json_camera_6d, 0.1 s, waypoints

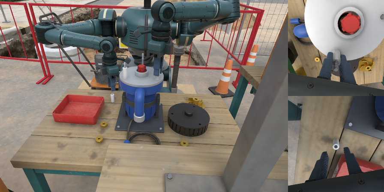R -161 -47 911, -3 85 53, 46 48 -74, 35. L 53 -93 695, -3 84 53, 44 -47 77, 16. Base. Camera 1260, 3 -85 -53
{"right": {"position": [-0.161, -0.047, 0.911], "rotation": [0.885, -0.225, 0.407, 0.464, 0.485, -0.741], "gripper": 0.035}, "left": {"position": [0.053, -0.093, 0.695], "rotation": [-0.898, -0.260, 0.354, 0.438, -0.468, 0.768], "gripper": 0.016}, "base": [0.000, 0.000, 0.000]}

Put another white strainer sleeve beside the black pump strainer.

{"right": {"position": [-0.161, -0.046, 0.911], "rotation": [0.887, -0.224, 0.405, 0.461, 0.487, -0.742], "gripper": 0.035}, "left": {"position": [0.053, -0.102, 0.690], "rotation": [-0.895, -0.268, 0.358, 0.445, -0.462, 0.767], "gripper": 0.000}, "base": [-0.001, 0.000, 0.000]}
